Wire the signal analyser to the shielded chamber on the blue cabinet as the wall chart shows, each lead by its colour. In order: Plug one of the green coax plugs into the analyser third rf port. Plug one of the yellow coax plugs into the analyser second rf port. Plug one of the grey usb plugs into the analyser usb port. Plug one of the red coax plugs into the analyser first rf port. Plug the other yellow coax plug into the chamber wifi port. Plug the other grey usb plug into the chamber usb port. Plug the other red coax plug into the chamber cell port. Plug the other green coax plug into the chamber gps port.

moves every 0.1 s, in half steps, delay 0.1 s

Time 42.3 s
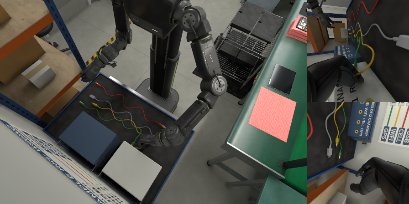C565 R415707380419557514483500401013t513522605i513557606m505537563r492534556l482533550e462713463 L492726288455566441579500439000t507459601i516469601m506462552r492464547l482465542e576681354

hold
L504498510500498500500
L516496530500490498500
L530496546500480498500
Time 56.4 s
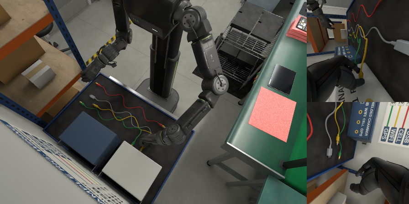C565 R415707380419557514483500401013t513522605i513557606m505537563r492534556l482533550e462713463 L494725290455567441579499439001t513470604i515452606m506462553r491464547l482465542e578681355

L498498504t503478491
hold
hold
Lt502476490
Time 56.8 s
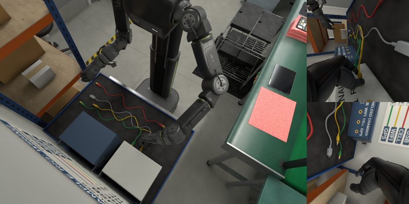C565 R415707380419557514483500401013t513522605i513557606m505537563r492534556l482533550e462713463 L493725290455567441579499439001t514471604i513452606m506462553r491464547l482465542e578681355

Lt502474488i505525487
Lt503473487i506527486
hold
Lt502481492i504520491
L498500500t501484494i503517493
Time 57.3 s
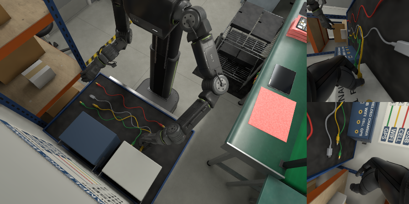C565 R415707380419557514483500401013t513522605i513557606m505537563r492534556l482533550e462713463 L493726290455567441579499439001t514470604i513452606m506462553r491464547l482465542e578681355

Lt501480492i504520491
L496500498t501483494i503518493
L496500496t501480492i504520491
L494500496t502478491i504523490
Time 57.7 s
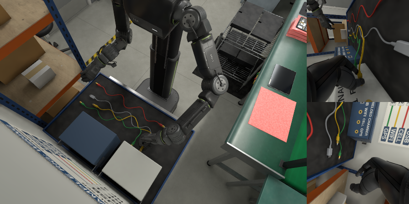C565 R415707380419557514483500401013t513522605i513557606m505537563r492534556l482533550e462713463 L493726290455567441579500439002t514471604i515451606m506462553r491464547l482465542e577681355

L494500496t502476489i504525487
Lt502473488i506527486
hold
Lt501474488
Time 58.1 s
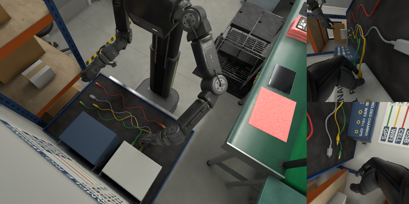C565 R415707380419557514483500401013t513522605i513557606m505537563r492534556l482533550e462713463 L493726289455567441579499439001t514470604i513452606m506462553r491464547l482465542e577682355

hold
hold
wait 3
L498498496500506502500
L498498494500512502500i506528485
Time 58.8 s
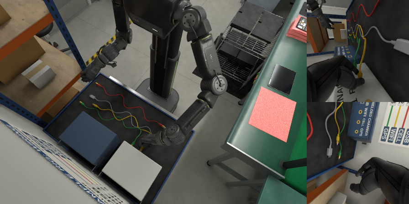C565 R415707380419557514483500401013t513522605i513557606m505537563r492534556l482533550e462713463 L493726289455567441579499439001t514470604i513452606m506462553r491464547l482465542e576682355

L498498494500516502500
L496498492500516500500
L494498492498512500500
L492496490498508500500
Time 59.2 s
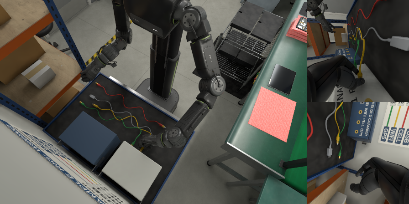C565 R415707380419557514483500401013t513522605i513557606m505537563r492534556l482533550e462713463 L493726289449567446573500432001t514470604i513452606m506462553r491464547l482465542e573682353

L490498490
L490498488
L488498486t499474487
L488498486
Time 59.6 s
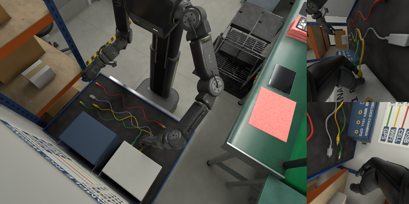C565 R415707381419557514483500401013t513522605i513557606m505537563r492534556l482533550e462713463 L493726288447566447571500430000t516470604i513452606m506462553r491464547l482465542e572682353

hold
Lt497475488i506529484
hold
L494498494
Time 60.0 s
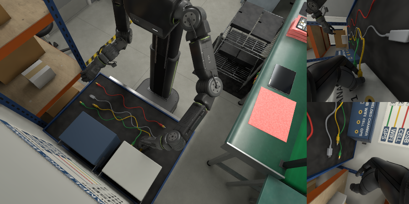C565 R415707380419557514483500401013t513522605i513557606m505537563r492534556l482533550e462713463 L492726287447566447571500430000t517468604i513451606m506462553r491464547l482465542e571682352

Lt496476488i506530484
Lt496482492i504524489
L498498500t498494498i501508498
L502498506t500501500i499500500
L502498508t500501500i499499500
Lt500502500i500499499
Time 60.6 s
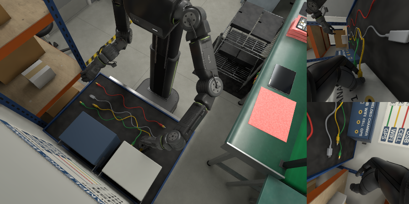C565 R415707380419557514483500401013t513522605i513557606m505537563r492534556l482533550e462713463 L492726288448566447571500430002t517470604i513449607m506462553r491464547l482465542e572682353

L504490510504496498500t500502500i500498499
L508482516508492494500t499505500i499494499m500500501r500501501l500501501
L514468526512486490500t498510500i500490499m500501505r500502503l501502502
L518460534516478488500t497507501i500493500m500501504r500501505l500501503
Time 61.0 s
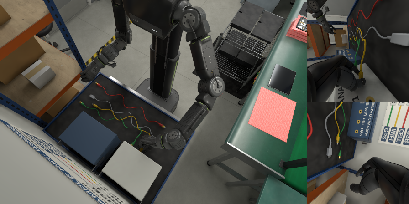C565 R415707380419557514483500401013t513522605i513557606m505537563r492534556l482533550e462713463 L493724289451569447574500432009t517474604i512444605m506462553r491465548l482466543e576680353

L520458538516472486500i500498500m500501506l500501503
L522464538512466488500t498501500m499500505r500500502l500501505
L520478532506462492500m499500504r500500502
L516492526500458498500
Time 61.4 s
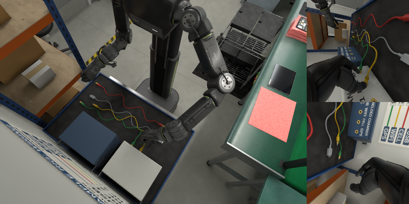C565 R415707380419557514483500401013t513522605i513557606m505537563r492534556l482533550e462713463 L498718295467577445585498447016t514480604i513440605m505463560r492466552l482468548e586673354

L514498520496458500500t499501500m500500501r500500502
L514502520494458500500m500500501r500500502
L514502520492458500500
L512502520492458502500
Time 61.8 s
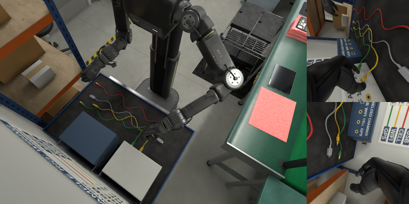C565 R415707380419557514483500401013t513522605i513557606m505537563r492534556l482533550e462713463 L502718298483576437595496470016t513481604i513440605m505463562r492466555l482468549e592671357

L512502518492458502500
L512502516492456500500e498546534
L516502514490456498500
L516500514490456498500
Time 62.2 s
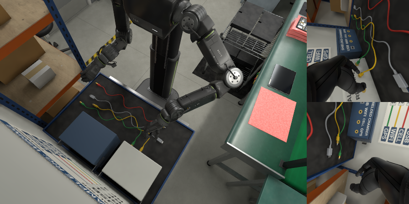C565 R415707380419557514483500401013t513522605i513557606m505537563r492534556l482533550e462713463 L504719300500573431600496496017t513481604i513440605m505463562r492466555l482468549e593678363

L516502514490456500500
L516502514492454500500
L516504514492454498500
L514504514492454498500
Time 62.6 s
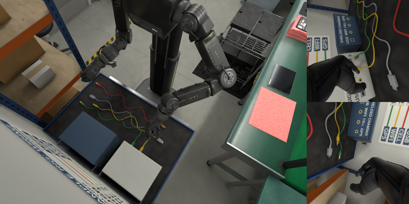C565 R415707380419557514483500401013t513522605i513557606m505537563r492534556l482533550e462713463 L508719302518569430597497523017t513481604i513440605m505463562r492466555l482468549e589688370

L514504516492456498500
L514502516492456498500
L514504514492456498500
L512510512492456498500
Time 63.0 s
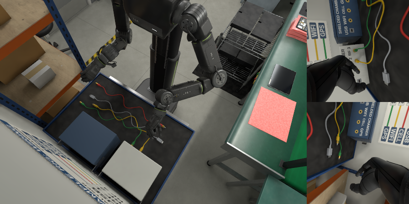C565 R415707380419557514483500401013t513522605i513557606m505537563r492534556l482533550e462713463 L511720304537566435588499548017t513481604i513440605m505463562r492466555l482468549e582697376

L508518508494456498500
L502526506496458498500e428546531
L498530504498462498500e422546537
L496530504500468498500e424542539
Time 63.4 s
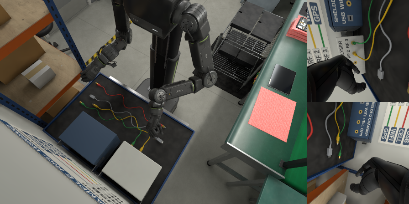C565 R415707380419557514483500401013t513522605i513557606m505537563r492534556l482533550e462713463 L514723305553564444572501569017t513481604i513440605m505463562r492466555l482468549e571704382

L496524504500476498500e436530533
L496518504500484498500e450520524
L498510502500490498500e464514520
L498506502e476510516
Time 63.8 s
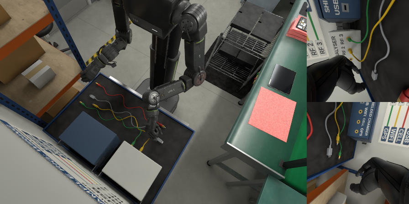C565 R415707380419557514483500401013t513522605i513557606m505537563r492534556l482533550e462713463 L513727306561564452562500579017t513481604i513440605m505463562r492466555l482468549e562709387

hold
hold
hold
L500518502500498500500e484506514
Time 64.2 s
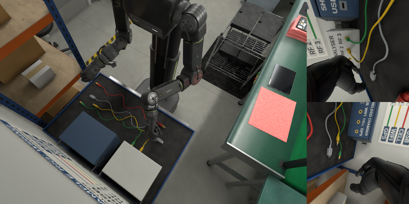C565 R415707380419557514483500401013t513522605i513557606m505537563r492534556l482533550e462713463 L513728306562563453561500580017t513481604i513440605m505463562r492466555l482468549e560709388

L498536502500496500500e470512528
L498544502e464514534
L498542502498498500500
L498532504
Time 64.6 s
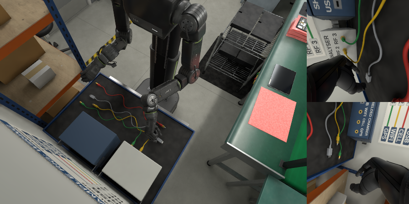C565 R415707380419557514483500401013t513522605i513557606m505537563r492534556l482533550e462713463 L513734305563563454559500581017t513481604i513440605m505463562r492466555l482468549e555711393

L500524504
L500512502500500500500
L500506502
L500500502
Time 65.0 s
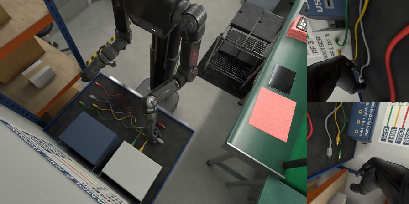C565 R415707380419557514483500401013t513522605i513557606m505537563r492534556l482533550e462713463 L513738305563563454559500581017t512481604i513440605m505463562r492466555l482468549e555712394

Li500501500
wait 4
Lt501499501
Lt501496500i500505500
Lt501495500i500506500
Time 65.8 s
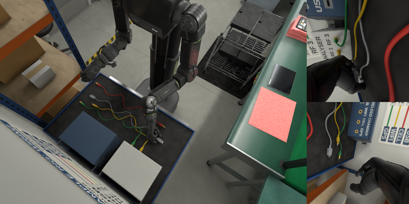C565 R415707380419557514483500401013t513522605i513557606m505537563r492534556l482533550e462713463 L513738306563563454559500581015t512480605i512441606m505463562r492466555l482468549e555712394

Lt501494500i501506500
Lt501495500i501506500
Lt501495500i501506500
Lt501494500i501507500
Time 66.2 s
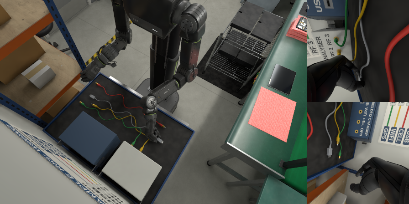C565 R415707380419557514483500401013t513522605i513557606m505537563r492534556l482533550e462713463 L513738305563563454559500581007t512474605i513446606m505463562r492466555l482468549e555712394

Lt500496500
Lt501490497i502512496
Lt502480493i504522492m500500497r500500498l501499498
Lt503473489i505529487
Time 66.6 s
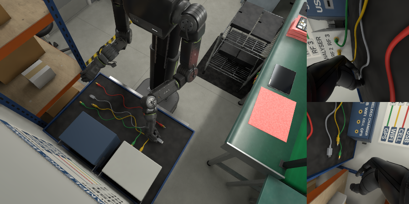C565 R415707380419557514483500401013t513522605i513557606m505537563r492534556l482533550e462713463 L513737305563563454559501581004t512472605i515448607m505463561r492466555l482467549e555712394

L500502504502502500500t503474489r500500498
L500496504502508500500m500500497r500500498l500500498
L504478502502514500500r500500498
L506462502502524500500t505480492i503523490m500500497r500500498l500500498
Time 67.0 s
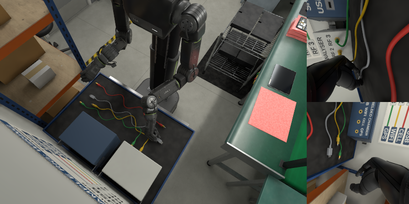C565 R415707380419557514483500401013t513522605i513557606m505537563r492534556l482533550e462713463 L513736305561563452562500578003t509471605i514449607m505463557r492466552l482467546e557711394

L508456502502532500500t504487496i501517494r500500498l500499498
L510464498504538500500i502516495m500500498r500500498
L514474492506542502500t504484495i503518494m500500498r500500498l500499498
L516484488508542502500t504481494i504520492m500500498r500499498
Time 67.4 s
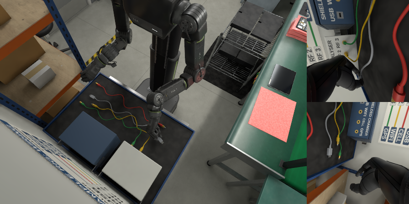C565 R415707380419557514483500401013t513522605i513557606m505537563r492534556l482533550e462713463 L514730304549564441577499563004t510473605i513449607m505463555r492466549l482466544e568709391

L518488486508542502500t504479492i504523490m500500498
L518488486510542502500t505477491i502525489m500499498r500499499l500499499
L518488486510542502500t508475490i499525488r500499499
L518488486510542502500t510474489i503526487
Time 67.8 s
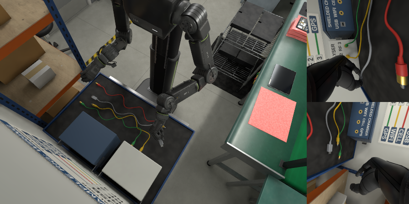C565 R415707380419557514483500401013t513522605i513557606m505537563r492534556l482533550e462713463 L516728301533568434591496541004t508472605i513450606m505462552r492465548l482465543e582701384

L518488486510542502500i505527487
L518488486512544504500t507473489
L518488486512544504500
L518488484512542502500t503473488
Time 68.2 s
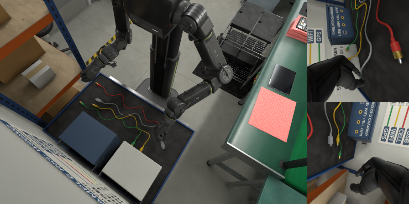C565 R415707380419557514483500401013t513522605i513557606m505537563r492534556l482533550e462713463 L519727299514573433599495516005t513473605i513450606m505462552r492464547l482465543e594687375

L518488484512542502500
L518488484512542502500
L522488484512540502500
L526488480512538502500
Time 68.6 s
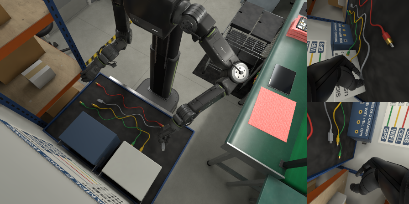C565 R415707380419557514483500401013t513522605i513557606m505537563r492534556l482533550e462713463 L521726296497577437599496489004t512473605i513450606m505462552r492464547l482465543e600668364

L524486478510538502500
L520486480510540504500
L512488480506542506500t503473489
L504492478498542508500
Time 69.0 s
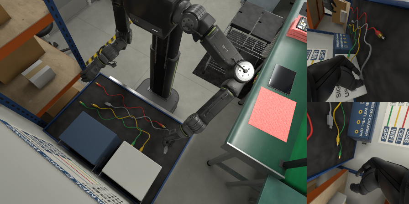C565 R415707380419557514483500401013t513522605i513557606m505537563r492534556l482533550e462713463 L524724292481581444594498466004t511473605i513450606m505462552r492464547l482465543e599665360

L494498474488538512500t502478492i504522491r500499499
L488504474480532514500t501485496i502515495
L484506474474526514500
L484506478474520514500
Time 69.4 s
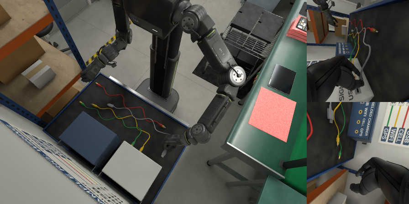C565 R415707380419557514483500401013t513522605i513557606m505537563r492534556l482533550e462713463 L522724287463573443585501447005t510473605i513449607m505462552r492463547l482465543e593674360

L486506482478516512500
L490504486484512508500
L492502490490508506500
L496500496494504502500
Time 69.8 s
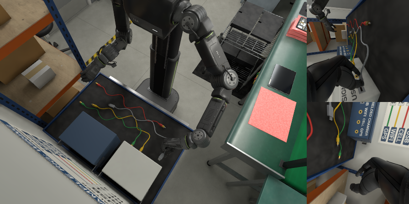C565 R415707380419557514483500401013t513522605i513557606m505537563r492534556l482533550e462713463 L519725283453564439580500440005t510473605i513449607m505462552r492463547l482465543e588679359

L498500500
hold
hold
hold
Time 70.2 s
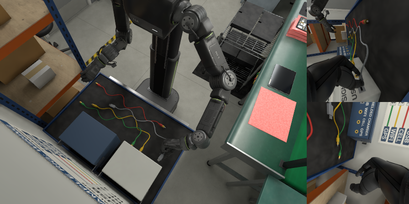C565 R415707380419557514483500401013t513522605i513557606m505537563r492534556l482533550e462713463 L519725283453563439579500439005t510473605i513449607m505462552r492463547l482465543e587679359

hold
hold
L496498500502498504500
L494498496504496508500t502482494i503518493
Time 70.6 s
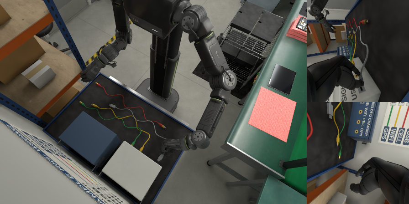C565 R415707380419557514483500401013t513522605i513557606m505537563r492534556l482533550e462713463 L519725283453563439580501439005t510473605i513449607m505462552r492463547l482465543e587679359

L492498492506494510500t502481493i503519492
L490498490506492510500t503481493
L490498490504492508500
L492498492504492506500
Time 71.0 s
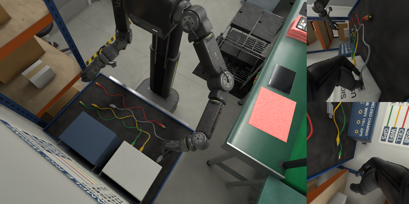C565 R415707380419557514483500401013t513522605i513557606m505537563r492534556l482533550e462713463 L518725281452563439582508443005t508473605i513450606m505462552r492463547l482465543e584681359

L492498494502496506500
L494498494
hold
L498498500500498500500
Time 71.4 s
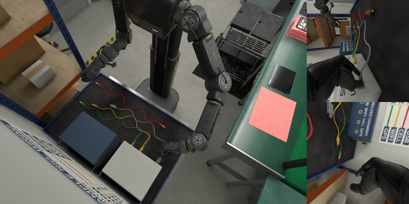C565 R415707380419557514483500401013t513522605i513557606m505537563r492534556l482533550e462713463 L517725279451562439582510444005t508473605i513450606m505462552r492463547l482465543e582682358

hold
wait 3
L500498502
hold
L500500502
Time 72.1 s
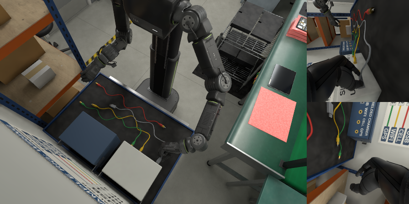C565 R415707380419557514483500401013t513522605i513557606m505537563r492534556l482533550e462713463 L517726279452563439583510445005t508473605i513450606m505462552r492463547l482465543e582682358

L500500500
hold
L498498498
L496498498t505480493i503518493
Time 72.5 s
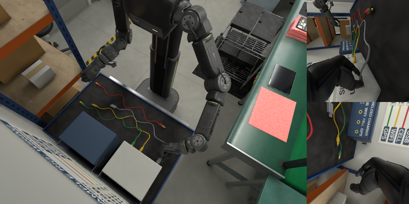C565 R415707380419557514483500401013t513522605i513557606m505537563r492534556l482533550e462713463 L517726278452562439583510445005t508473605i513450606m505462552r492463547l482465543e582682358

L496498498
L494498498
L494498496t505477492i503521492
L494498496t505474490i503524490
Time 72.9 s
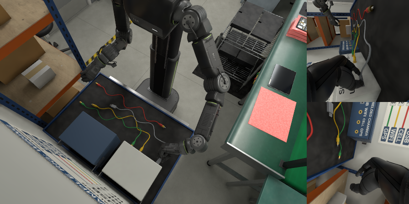C565 R415707380419557514483500401013t513522605i513557606m505537563r492534556l482533550e462713463 L516726278452563439583510445005t510473605i513450606m505462552r492463547l482465543e581682357

L500498502t506470486i506529486
L500498504
Lt505471487
hold
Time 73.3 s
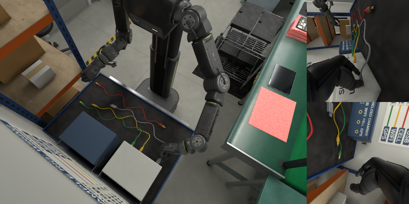C565 R415707380419557514483500401013t513522605i513557606m505537563r492534556l482533550e462713463 L516726278452563439583510445004t510472605i513449606m505462552r492463547l482465543e581682357

hold
hold
L498496502500502500500t507468484i506532483
L498496500500508500500t505475490i504525489
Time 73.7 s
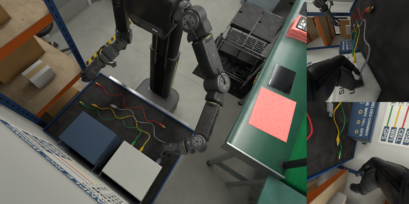C565 R415707380419557514483500401013t513522605i513557606m505537563r492534556l482533550e462713463 L516726278451563439583510445004t509472605i513449606m505462552r492463547l482465543e581682357

L498498500500510500500
L498498498500512500500t506471487i505529486
L496500496498510500500t506468484i505532482
L492498494498510500500t506465481i506535479
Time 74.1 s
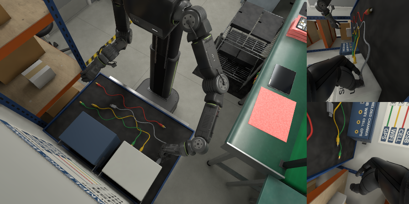C565 R415707380419557514483500401013t513522605i513557606m505537563r492534556l482533550e462713463 L516726278448562442579510440004t510472605i514449606m505462552r492463547l482465543e578681355

L490498494t507462478i508538476
L490498492t507461477i508539475
L490500490
L488500490
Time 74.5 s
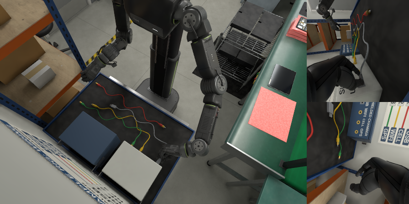C565 R415707380419557514483500401013t513522605i513557606m505537563r492534556l482533550e462713463 L516726277446562443577510438003t511471604i514448607m505462552r492463547l482465543e576681354

L488500490
L486500490t505464479i508541474
L486500488500498500500
L486500486
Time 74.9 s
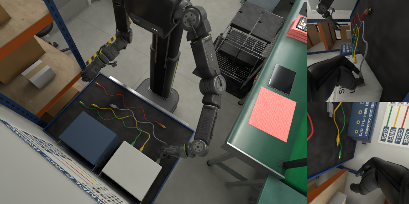C565 R415707381419557514483500401013t513522605i513557606m505537563r492534556l482533550e462713463 L515725276446562443577510438002t513469604i513446607m505462552r492463547l482465543e574681353

L486500486500498500500t503466480i508543472
L486500488500498500500t505465479i509543473
L484500486
L484500484
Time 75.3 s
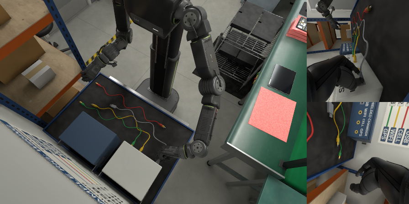C565 R416706381419557514483499401013t513522605i513557606m505537563r492534556l482533550e462713463 L515725275447563443578510438002t515469604i514446607m505462552r492463547l482465543e573681352

L484502484
L484502486
hold
hold
